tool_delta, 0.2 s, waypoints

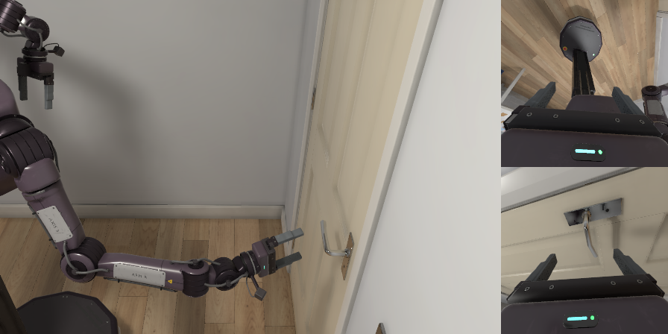R 159 970 851, 92 -14 37, 8 98 18, 110. L -617 791 1239, -10 93 -34, 83 -12 -55, 110. Camera 1996, 2 64 77, 100 -4 0

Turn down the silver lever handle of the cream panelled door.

R493504512482489489500 L500500500
